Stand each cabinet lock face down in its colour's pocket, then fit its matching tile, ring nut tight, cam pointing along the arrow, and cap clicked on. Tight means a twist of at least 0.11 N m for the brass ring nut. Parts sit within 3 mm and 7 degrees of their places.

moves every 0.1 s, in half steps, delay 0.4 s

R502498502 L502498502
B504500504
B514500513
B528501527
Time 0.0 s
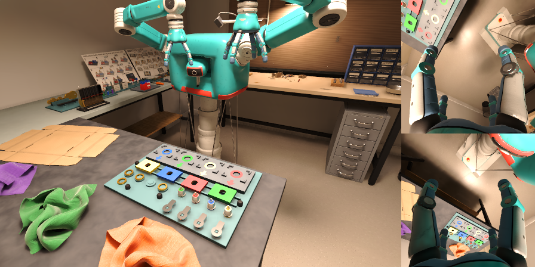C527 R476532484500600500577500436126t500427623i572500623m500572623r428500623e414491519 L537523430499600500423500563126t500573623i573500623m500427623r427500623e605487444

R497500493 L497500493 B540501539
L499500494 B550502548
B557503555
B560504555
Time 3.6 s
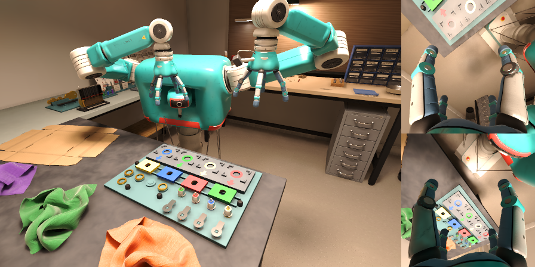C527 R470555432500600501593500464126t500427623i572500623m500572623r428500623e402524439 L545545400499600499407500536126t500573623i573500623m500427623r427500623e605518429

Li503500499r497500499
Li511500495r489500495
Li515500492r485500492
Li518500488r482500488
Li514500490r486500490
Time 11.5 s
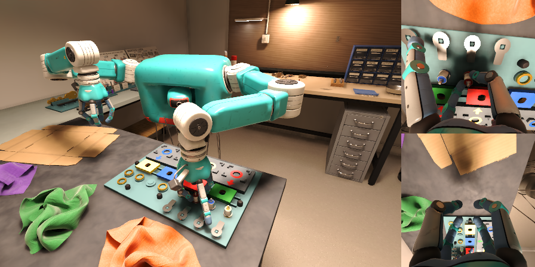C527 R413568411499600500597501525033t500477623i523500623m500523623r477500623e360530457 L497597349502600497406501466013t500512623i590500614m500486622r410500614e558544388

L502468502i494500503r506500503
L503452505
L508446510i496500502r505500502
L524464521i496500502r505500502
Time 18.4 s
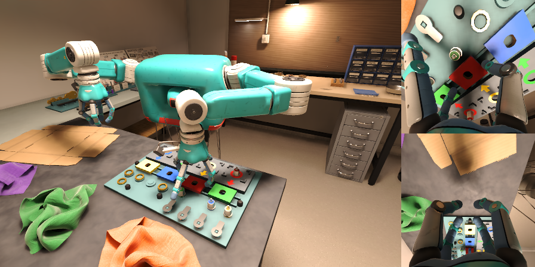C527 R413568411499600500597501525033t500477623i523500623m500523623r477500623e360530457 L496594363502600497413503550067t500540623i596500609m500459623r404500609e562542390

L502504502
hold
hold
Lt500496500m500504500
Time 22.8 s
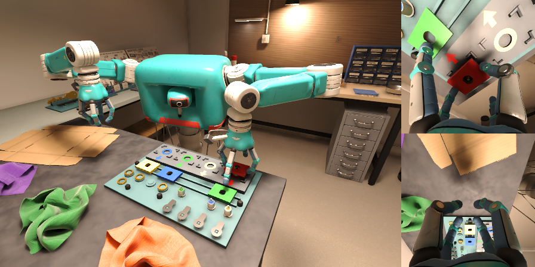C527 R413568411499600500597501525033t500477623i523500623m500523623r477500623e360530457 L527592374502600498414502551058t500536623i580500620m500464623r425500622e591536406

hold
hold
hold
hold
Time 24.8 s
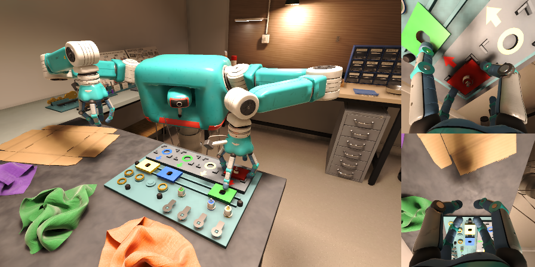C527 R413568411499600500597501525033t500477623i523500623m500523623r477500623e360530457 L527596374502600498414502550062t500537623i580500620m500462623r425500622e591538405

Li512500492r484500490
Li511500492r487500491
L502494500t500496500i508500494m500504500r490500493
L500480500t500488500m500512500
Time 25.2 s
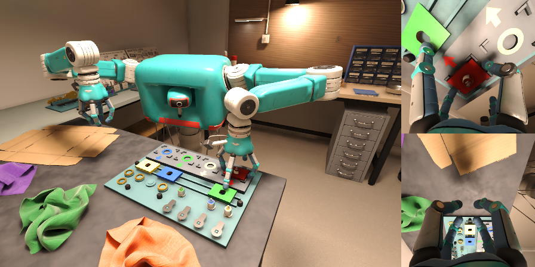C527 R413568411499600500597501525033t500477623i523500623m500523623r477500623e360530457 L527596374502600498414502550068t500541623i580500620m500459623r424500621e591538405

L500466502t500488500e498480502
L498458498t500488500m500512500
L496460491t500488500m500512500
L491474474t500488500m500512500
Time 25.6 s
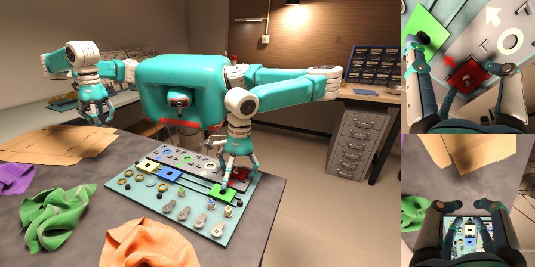C527 R413568411499600500597501525033t500477623i523500623m500523623r477500623e360530457 L527595374502600498414502550068t500541623i594500611m500459623r407500611e591538405

L486488457t500498500m500504500
L480496437t500495498i499500501m500508497r502500501
L474498424t500497500i500500499m500503500r501500500
L473498417t500496499m500504499
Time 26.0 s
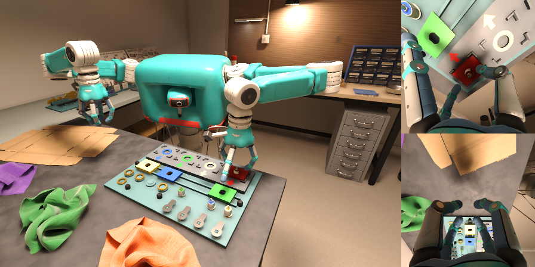C527 R413568411499600500597501525033t500477623i523500623m500523623r477500623e360529457 L527588373501600498413502550040t500526623i596500609m500472623r404500608e590534405

L473498419t500494498i498500501m500509497r502500502
L477500428t500500501i502500498m500501501r498500499
L481502441t500498499i503500498m500503499r499500500
L486508457t500502501i504500496m500497502r499500499
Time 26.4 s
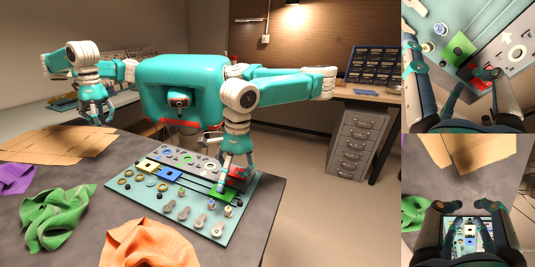C527 R413568411499600500597501525033t500477623i523500623m500523623r477500623e360530457 L523587360502600498413502550024t500519622i596500609m500481622r405500610e582537399

L491510472t500501501
L495506485i502500498
L497502493
L500500498r498500498
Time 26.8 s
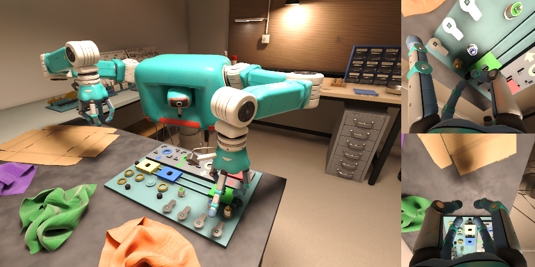C527 R413568411499600500597501525033t500477623i523500623m500523623r477500623e360529457 L518587343502600498413503550018t500516622i593500612m500485622r404500609e570540392

Lr498500498
Lr498500498
Lr496500496
hold
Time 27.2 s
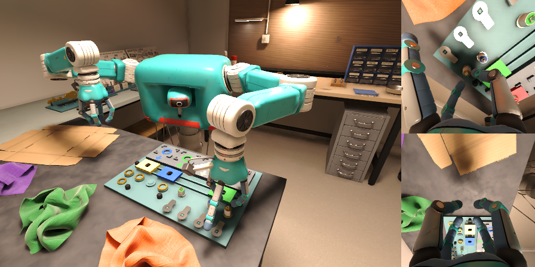C527 R413568411499600500597501525033t500477623i523500623m500523623r477500623e360529457 L516589339502600498414503550021t500517623i596500608m500483623r407500612e566541391

hold
L504506501500500502500
L506518499
L504524499
L502524500
L500516502
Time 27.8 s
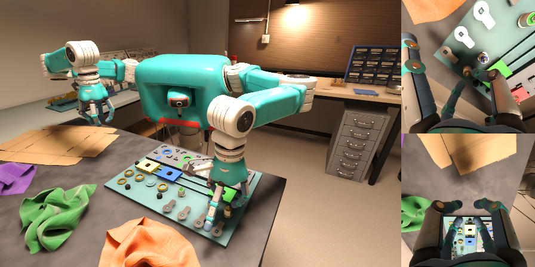C527 R413568411499600500597501525033t500477623i523500623m500523623r477500623e360529457 L517589339502600498414503550021t500517623i596500608m500483623r408500612e566541391

L500508502
L500504502
hold
hold
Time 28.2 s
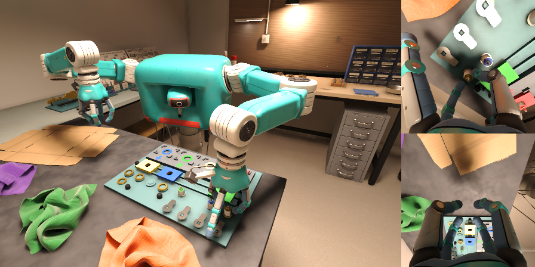C527 R413568411499600500597501525033t500477623i523500623m500523623r477500623e360529457 L517594338501600498414502550021t500517623i596500608m500483623r408500612e567544391

Lt500495500m500503501
Lm500504501
Lt500494500m500505500
Lt500494500m500506500
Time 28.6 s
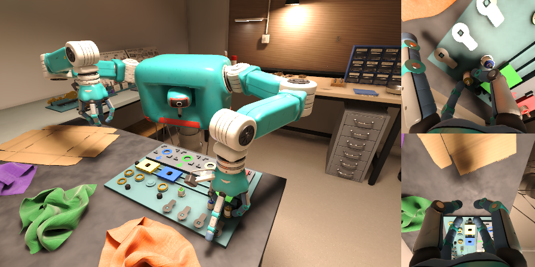C527 R413568411499600500597501525033t500477623i523500623m500523623r477500623e360529457 L517596338501600498414502550021t500517623i596500608m500483623r408500612e567544391

Lt500497499m500505498
Lt500493495i497500503m500512493r498500498
L502498500t500488492i495500504m500519488r501500500
Lt500486491i495500504m500521487r503500502
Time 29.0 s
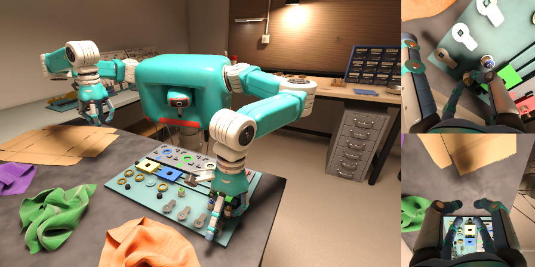C527 R413568411499600500597501525033t500477623i523500623m500523623r477500623e360529457 L517596338501600498414502550014t500513624i596500608m500485624r408500612e567544391

Li495500504m500519489r504500503
Li495500504r503500502
Li495500504
Li494500504
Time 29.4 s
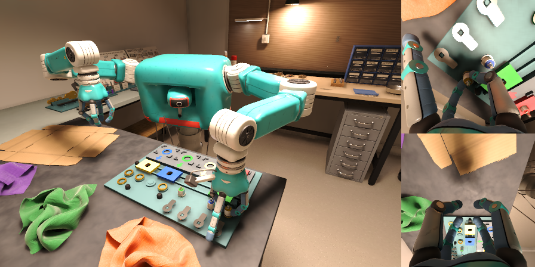C527 R413568411499600500597501525033t500477623i523500623m500523623r477500623e360530457 L517596338501600498414502550011t500512623i593500611m500487623r410500614e567544391

Li494500504r499500499
L500494502
L500484502i495500503
L499468504
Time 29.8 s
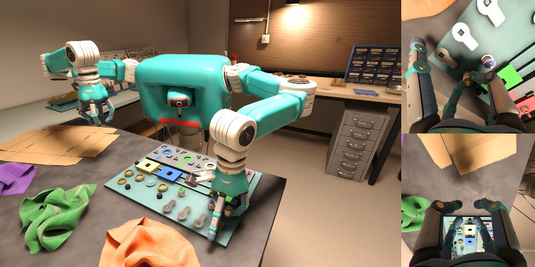C527 R413568411499600500597501525033t500477623i523500623m500523623r477500623e360529457 L517596338501600498414502550010t500511623i588500615m500487623r417500619e567544391

L500452508
L499446514i498500501
L496464532
L492486549
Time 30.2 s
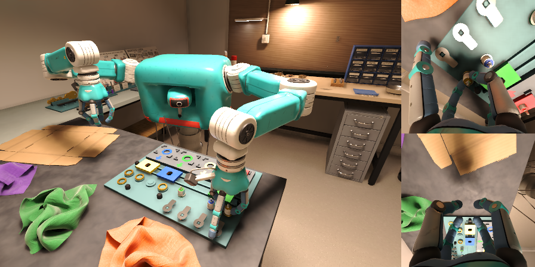C527 R413568411499600500597501525033t500477623i523500623m500523623r477500623e360529457 L517594338501600498414502550010t500511623i582500619m500487623r419500620e567544391

L491498569i498500501
L487498585
L486498591
L486498591500500498500
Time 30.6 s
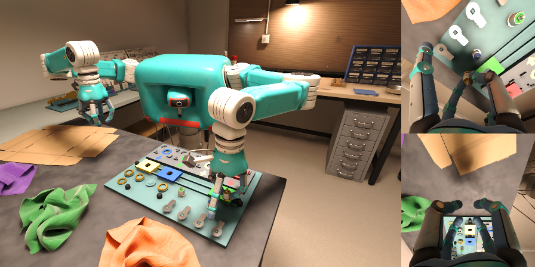C527 R413568411499600500597501525033t500477623i523500623m500523623r477500623e360529457 L516586343501600498414502550010t500511623i580500620m500487623r419500620e568540392

L487498589e518488510
L487500587
L489504579
L489512565
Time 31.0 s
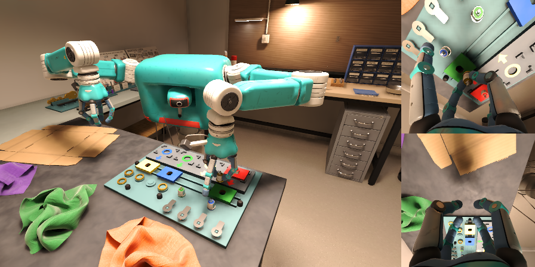C527 R413568411499600500597501525033t500477623i523500623m500523623r477500623e360529457 L513587361501600497414502550010t500511623i579500621m500487623r419500620e575539395

L493522547
L495526534
L498518520
L498508510
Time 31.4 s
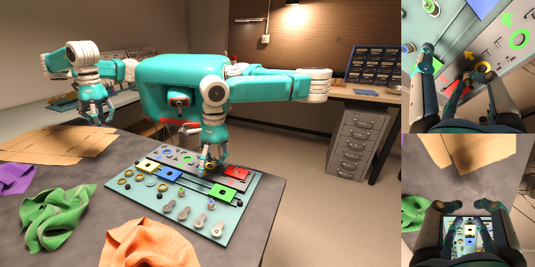C527 R413568411499600500597501525033t500477623i523500623m500523623r477500623e360529457 L510588379501600497414503550010t500511623i578500621m500487623r419500620e578537397

L499502504
hold
hold
hold
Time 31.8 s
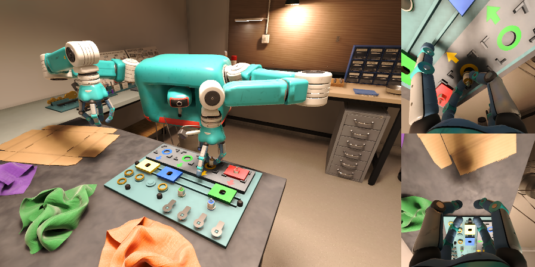C527 R413568411499600500597501525033t500477623i523500623m500523623r477500623e360529457 L508593385501600497414502550010t500511623i578500621m500487623r419500620e579540396

hold
L496500501
L494502501502502500500
L496504501
L500504502500500502500
L500502502
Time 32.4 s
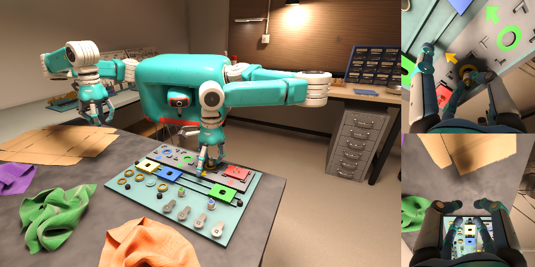C527 R413568411499600500597501525033t500477623i523500623m500523623r477500623e360529457 L508594385501600498414502550010t500511623i578500621m500487623r419500620e579540396

hold
hold
hold
hold
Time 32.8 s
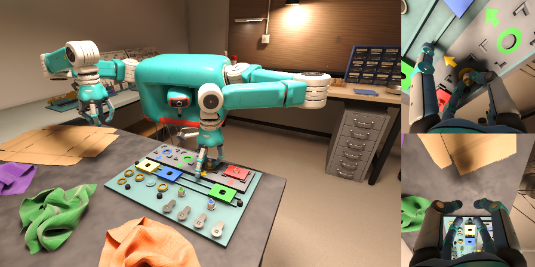C527 R413568411499600500597501525033t500477623i523500623m500523623r477500623e360529457 L507595385501600498414501551010t500511623i578500621m500487623r419500620e578541396

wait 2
Lt500493496m500510495r498500499
Lt500499500m500501500r499500500
Lt500502500m500499500
Lt500503500m500497500
Lt500504499m500497499
Li501500499m500497500
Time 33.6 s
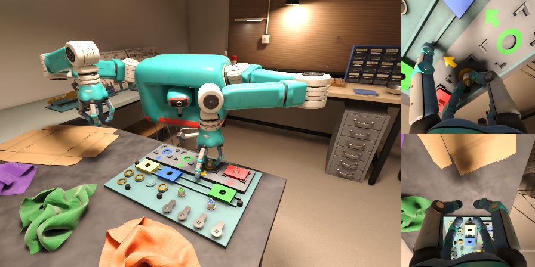C527 R413568411499600500597501525033t500477623i523500623m500523623r477500623e360529457 L507595385500600498414501551011t500512623i578500621m500487623r419500620e578541396

Lt500503500i507500496r495500497
Li511500493m500498500r491500494
Li512500492r493500495
Li511500492r491500493
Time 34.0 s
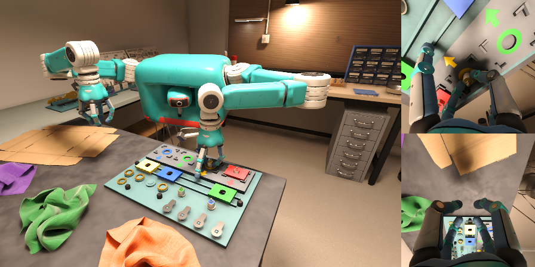C527 R413568411499600500597501525033t500477623i523500623m500523623r477500623e360529457 L507595385500600498414501551017t500515623i578500621m500484623r419500620e578541396

L502494502t500505500i508500494m500496500r492500494
L502480502t500513500i506500495m500487500
L500466502t500521500m500480500r496500496
L494462501t500519500m500480500r498500498
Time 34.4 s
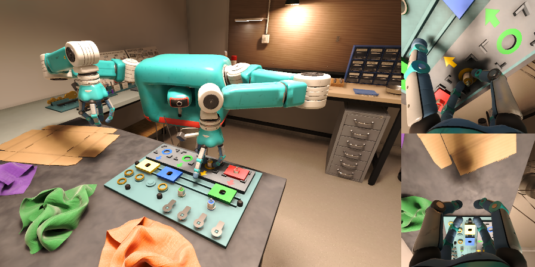C527 R413568411499600500597501525033t500477623i523500623m500523623r477500623e360529457 L507595385500600498414501551022t500517623i588500615m500482623r412500615e578541396

L487464504500502498500r497500497
L469476504m500493500
L450490507500502500500
L427498508500504500500
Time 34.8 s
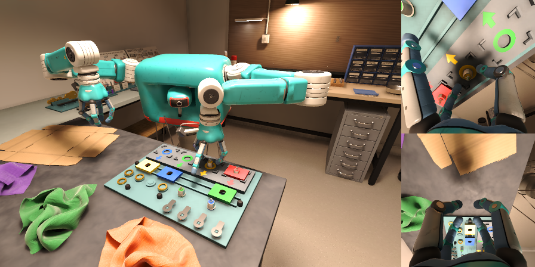C527 R413568411499600500597501525033t500477623i523500623m500523623r477500623e360529457 L507591385500600498414501551050t500533623i595500609m500469623r406500611e578539396

L413498509500506500500
L406498510500506500500e407500476
L406498510498506500500
L406500510498506500500
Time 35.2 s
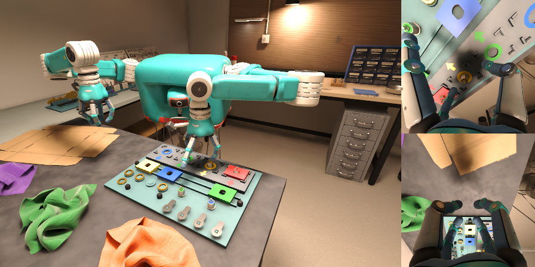C527 R413568411499600500597501525033t500477623i523500623m500523623r477500623e360529457 L499587386501600498415502552067t500541623i596500609m500460623r406500611e571538393

L406500510500506500500
L417504508
L431510507500504502500
L452518505
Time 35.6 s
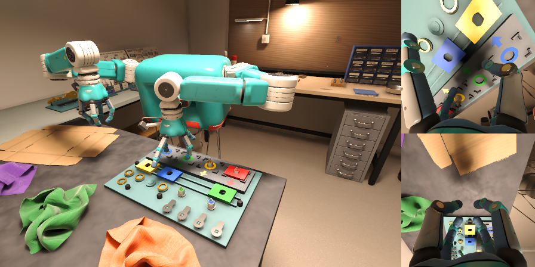C527 R413568411499600500597501525033t500477623i523500623m500523623r477500623e360530457 L478587387502600498417503556068t500541623i596500609m500460623r406500611e551539387

L469524504500502500500
L483520503
L491512502
hold
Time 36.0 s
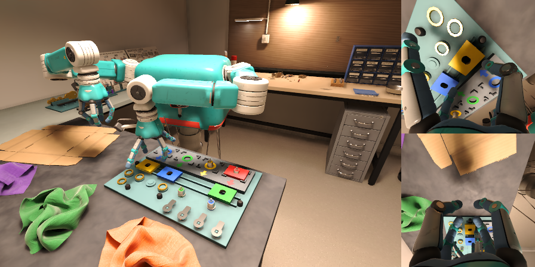C527 R413568411499600500597501525033t500477623i523500623m500523623r477500623e360530457 L461589388501600498419502559068t500541623i596500609m500460623r406500611e533540387

hold
hold
hold
hold
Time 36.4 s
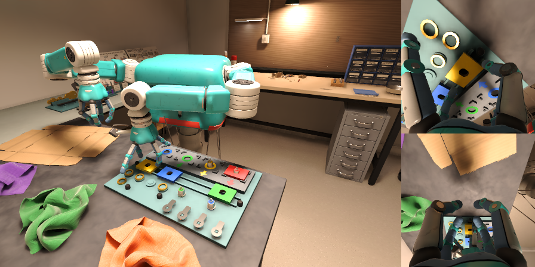C527 R413568411499600500597501525033t500477623i523500623m500523623r477500623e360530457 L457594388502600498420503559068t500541623i596500609m500460623r406500611e528543388

L500500498498502502500
L499502494
L499504494500500502500
L500504498
L502506500
L502510502
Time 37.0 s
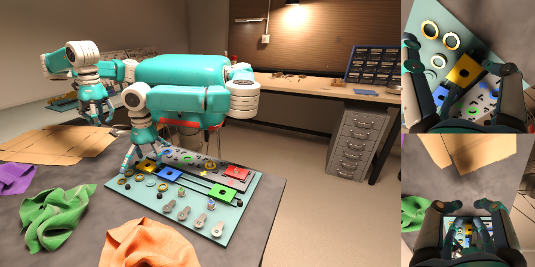C527 R413568411499600500597501525033t500477623i523500623m500523623r477500623e360530457 L457594387501600497420503560068t500541623i596500609m500460623r406500611e528543388

L500508502
L500504502
hold
hold
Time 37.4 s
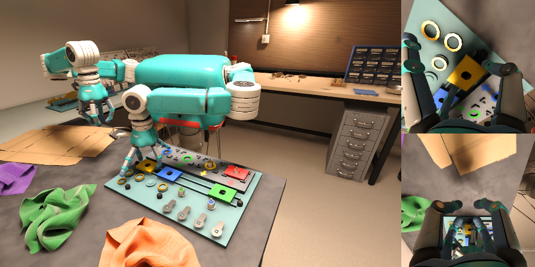C527 R413568411499600500597501525033t500477623i523500623m500523623r477500623e360530457 L457596387500600497420502560068t500541623i596500609m500460623r406500611e528544388

Lt500496500m500504500r498500498
Lt500495500m500505500
Lm500505500
Lt500498500m500502500
Lt500496499i499500501m500507498
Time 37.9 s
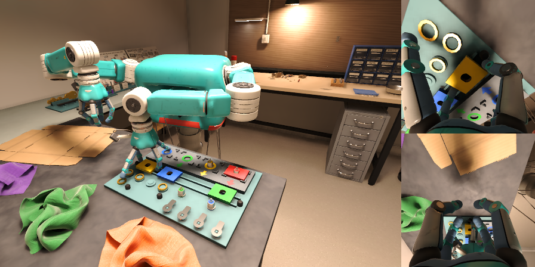C527 R413568411499600500597501525033t500477623i523500623m500523623r477500623e360530457 L457597387500600497420502560068t500541623i596500609m500460623r406500611e528545388

Lt500491498i497500503m500515496r501500500
Lt500486496i495500504m500520494r503500502
Li495500504r505500504
Lt500486496i495500504m500519495r504500503
Lt500486497i495500504
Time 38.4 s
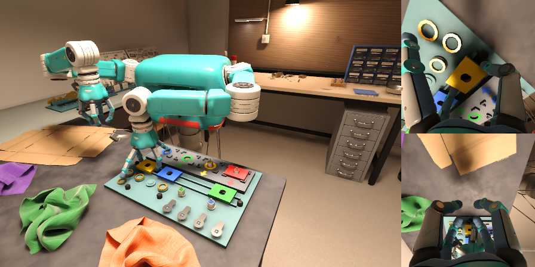C527 R413568411499600500597501525033t500477623i523500623m500523623r477500623e360530457 L457597387500600497420502560062t500538623i596500609m500462623r407500611e528545388

Li494500504r502500501
Li494500504
L500484502i494500504
L502468502i494500503
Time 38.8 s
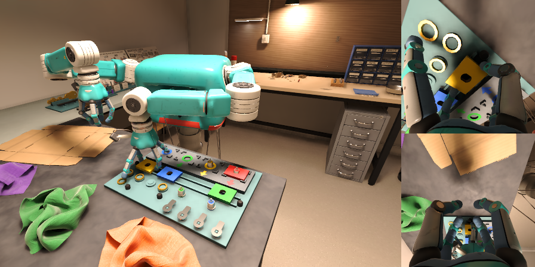C527 R413568411499600500597501525033t500477623i523500623m500523623r477500623e360530457 L457597387500600497420502560059t500536623i591500613m500464622r413500616e528545388

L508454502i494500503r497500498
L516448501
L533464500i495500503
L551486498
